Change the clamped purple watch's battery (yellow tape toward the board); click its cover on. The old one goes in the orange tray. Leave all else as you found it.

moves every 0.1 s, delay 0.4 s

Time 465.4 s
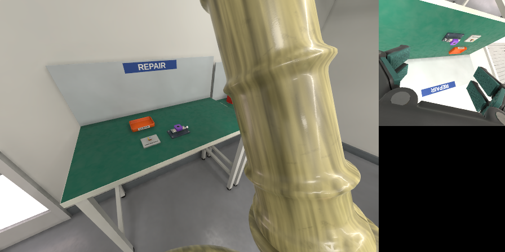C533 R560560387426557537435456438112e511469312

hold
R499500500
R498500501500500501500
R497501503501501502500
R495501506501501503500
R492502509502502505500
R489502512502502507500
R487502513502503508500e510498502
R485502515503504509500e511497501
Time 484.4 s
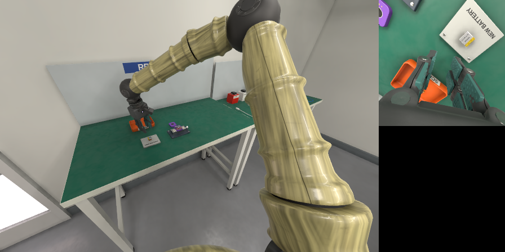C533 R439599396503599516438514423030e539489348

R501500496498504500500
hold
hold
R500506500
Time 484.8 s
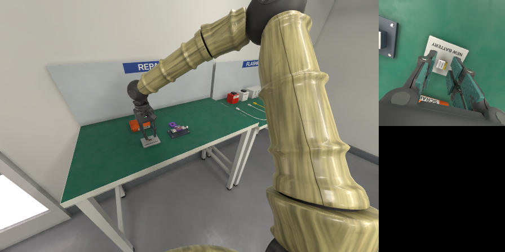C533 R447600383500600501415501447030e547486346

R499512500
R500513500500501500500
R500509500
R500504499
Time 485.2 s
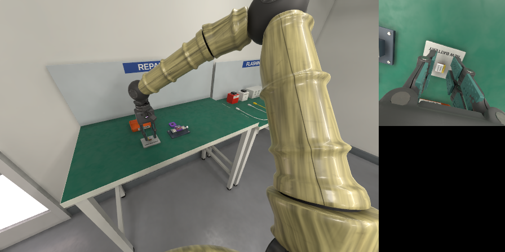C533 R448600382500600500413500450030e548486346

hold
hold
R500500500500500500485
hold
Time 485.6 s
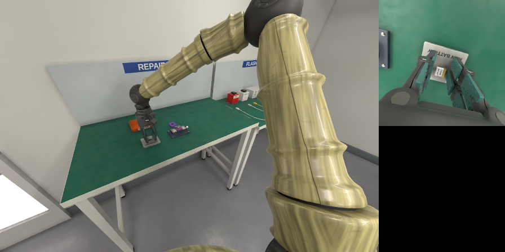C533 R448605382500600500413500451030e546487347

hold
hold
hold
hold
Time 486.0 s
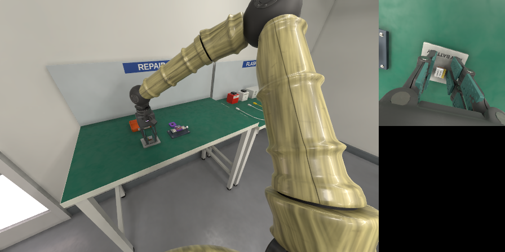C533 R448605382500600500413500451030e546487347

R500491500500496500500
R501483501500491500500
R506478504500482500500
R511480507500474500500e523505505
R518487512500470500500
R524494517500469500500
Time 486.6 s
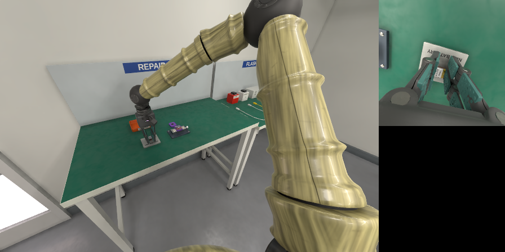C533 R448604382500600500414500449019e547487347

R529499520500469500500
R532501522500469499500
R532501522500469499500
R532501522500469500500
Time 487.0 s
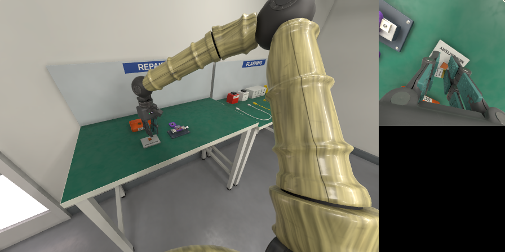C533 R452596386500600500436500423019e557490349

R532502522500469500500
R532501522500469499500
R531501521500469499500
R529501520500470499500
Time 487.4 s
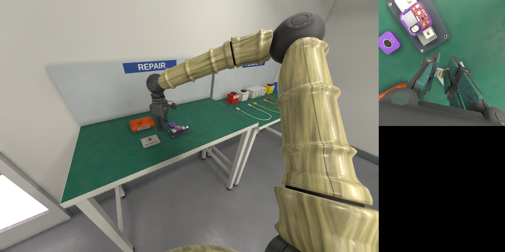C533 R465596395500600500478500403019e572499355

R524501516500475500500
R516500511500481500500
R508499506501490499500
R502499501501497499500
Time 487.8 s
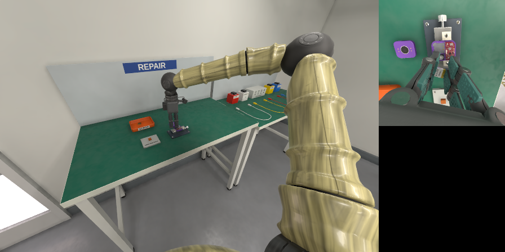C533 R479597404500600500523500403019e586508358

hold
hold
R500504500
R500508500
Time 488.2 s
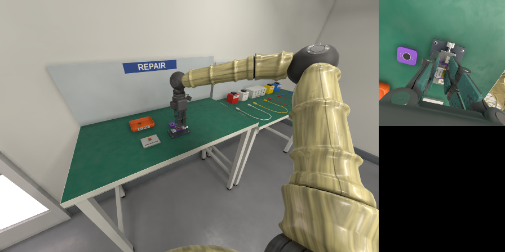C533 R487597410500600500550500413019e593514359

R500508500
R500506500
R499503500
hold
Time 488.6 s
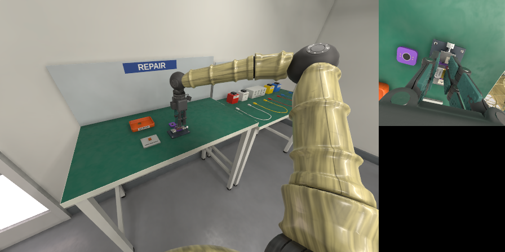C533 R487598410500600500550500413019e593514359

R499502500500500500500
hold
R500501500500500500510
R500501500500500500506
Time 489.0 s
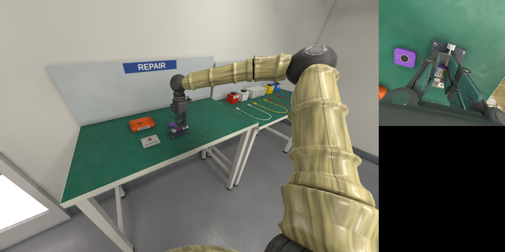C533 R487600410500600500550500413019e593515360

hold
hold
hold
R499497499
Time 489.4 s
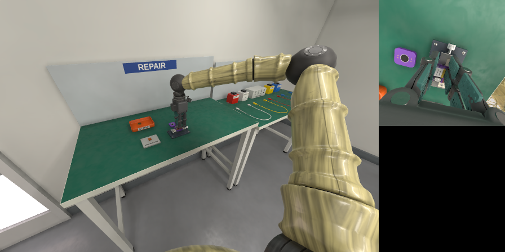C533 R487600410500600500550500413029e593515360

R500494499
R500493500
R500496500
hold
R500500500500500500475
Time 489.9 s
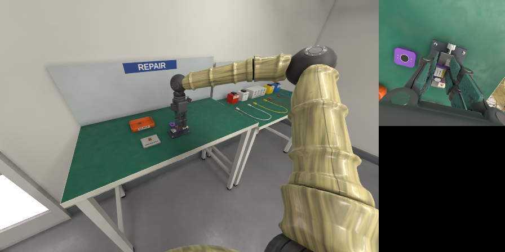C533 R487600410500600500550500413025e593515360

hold
hold
hold
hold
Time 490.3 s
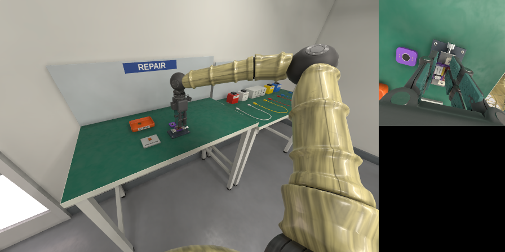C533 R487598410500600500550500413025e593514359

R499504499
R499508499
R500510500
R500510500
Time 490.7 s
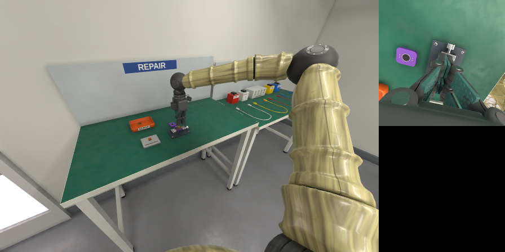C533 R487598410500600500550500413000e593514359

R500513500e497501501
R500516500
R500517500
hold
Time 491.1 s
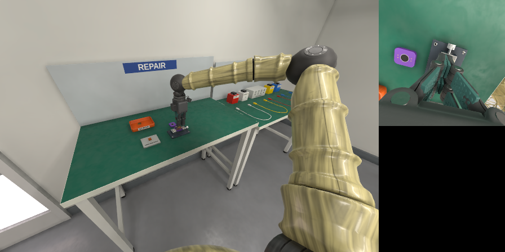C533 R487600410500600500550500413000e593515360

hold
R500507500
R500498501
R497489504
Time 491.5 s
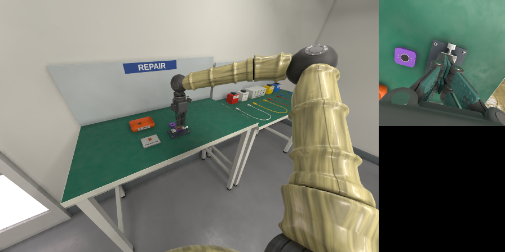C533 R487600410499600500550501413000e593514360

R491483508
R482487516
R475496525501500500540
R474502527500500500540
R477504522500500500540
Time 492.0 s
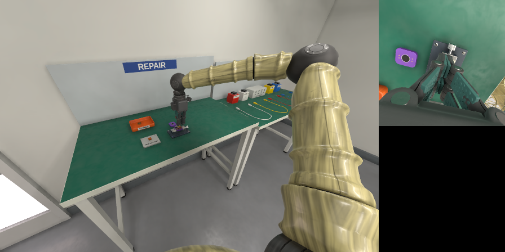C533 R487598411500600499550500413000e592513359

R483509516501500500534
R488515511
R494520506
R498518503
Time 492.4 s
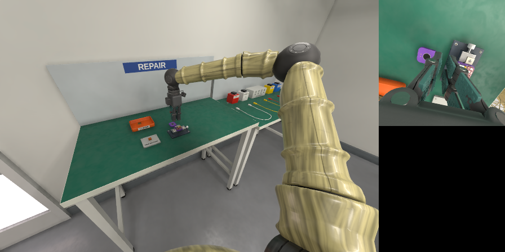C533 R478595420500600499550500413024e581513363

R500511500
hold
hold
R499499500
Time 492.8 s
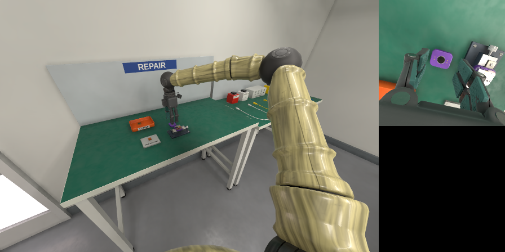C533 R472601425500600500550500413058e574517366

R499501500
R499506500
R500510500
R500512500
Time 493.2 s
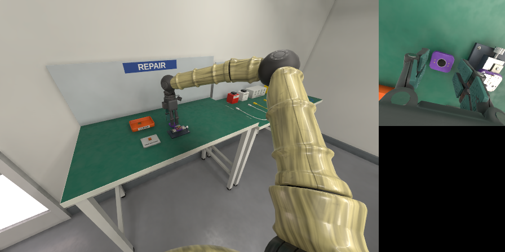C533 R472604425500600500550500413058e574518367

R500510500
R500506500
hold
hold
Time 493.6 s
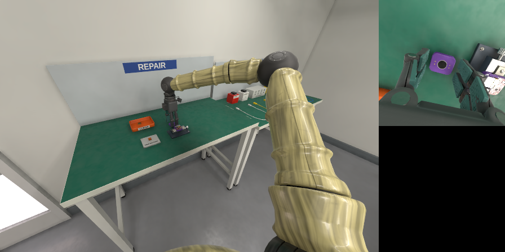C533 R472607425500600500550500413058e574519368

R499500499500500500478
hold
hold
hold
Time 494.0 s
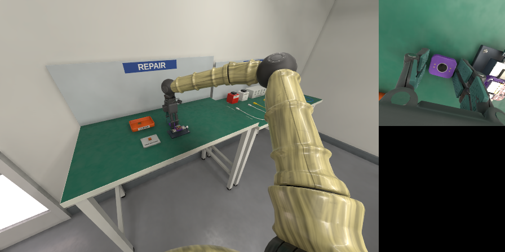C533 R472609425500600500550500413058e574520368

hold
hold
hold
hold
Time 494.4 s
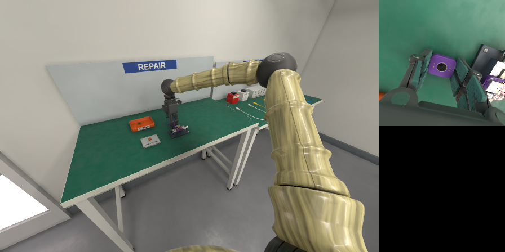C533 R472609425500600500550500413047e573520368

R500491500
R500482499
R501476498
R501475497
R503479493
R507486487
R511494480
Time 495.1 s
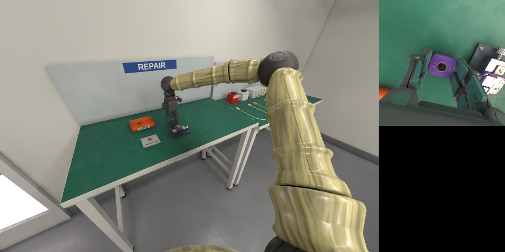C533 R472605425500600500550500413047e574518368

R515499474
R517502469
R518501468
R514501474e518494490
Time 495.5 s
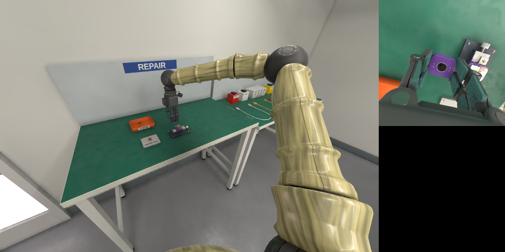C533 R474597422500600501550501413047e577515365

R509501482
R504501491
hold
hold
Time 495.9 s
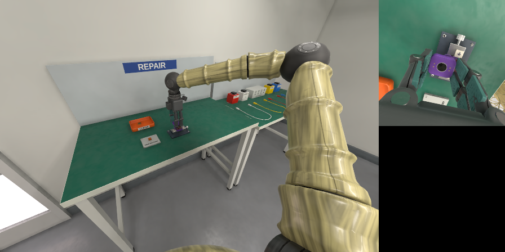C533 R481597409500600501550501413047e588513360

hold
R499504500
R500508500
R500511501
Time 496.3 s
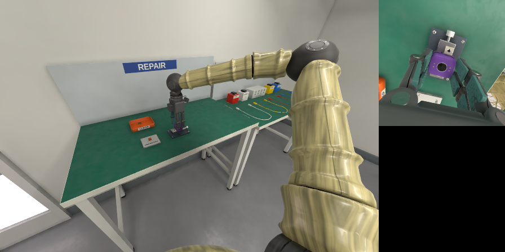C533 R483598405500600500550500413047e591511358

R499510500
R499511500
R500514500
R500514500
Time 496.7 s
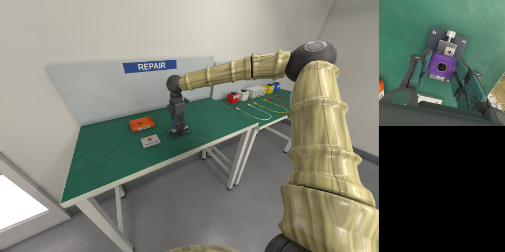C533 R483600405500600500550500413047e591512359

hold
hold
R500509500
R500505500
R500501500
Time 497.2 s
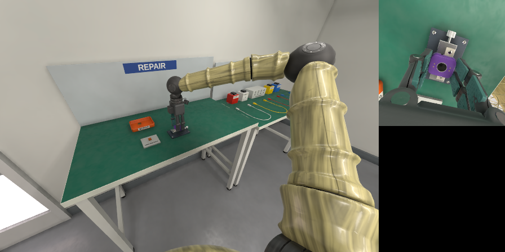C533 R483601406500600501550501413047e590513360

R499498500
hold
hold
R499498500499500500513
hold
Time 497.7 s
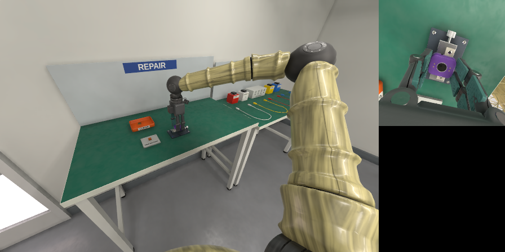C533 R483601405500600501550501413047e591512359

hold
hold
R500494500
R500484499501500500500
R501473497506500502500
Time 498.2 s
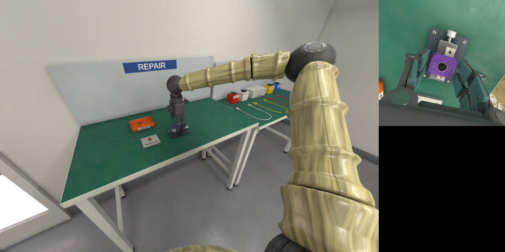C533 R483600405500600500550500413061e591512359

R502467494512500505500
R505465489516500507500
R507465484518500508500
R507469483517500507500
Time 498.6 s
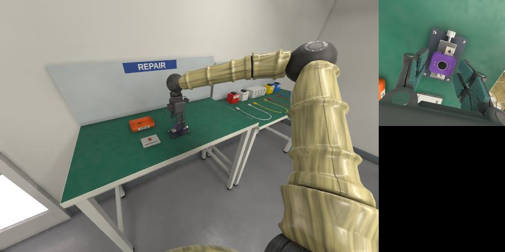C533 R483597405500600500550500413060e591511358

R506476485515500507500
R504486491511500505500
R502494496
R499498499501500500500
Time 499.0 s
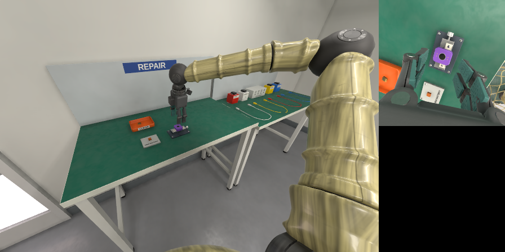C533 R485583401490597522549524416060e602505349

hold
R500500500
hold
hold
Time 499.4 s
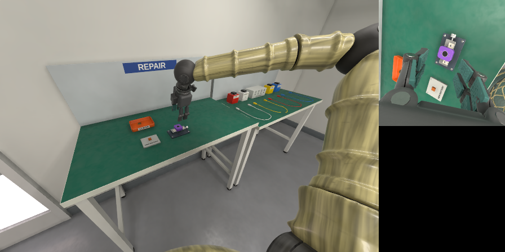C533 R487575397483591537546540421060e610503342

hold
hold
hold
hold
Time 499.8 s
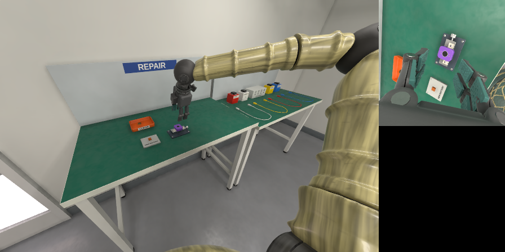C533 R487575397484591537547540421060e610503342

hold
hold
hold
hold
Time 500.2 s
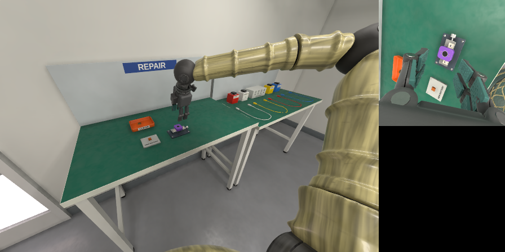C533 R487575397484591537547540421060e610503342

hold
hold
hold
hold
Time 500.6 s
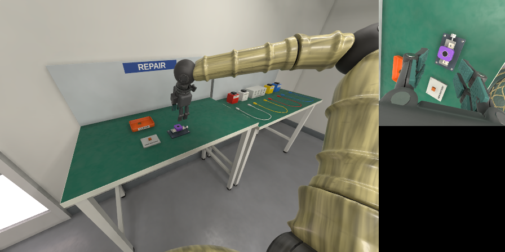C533 R487576397484591537547540421060e610503342

done
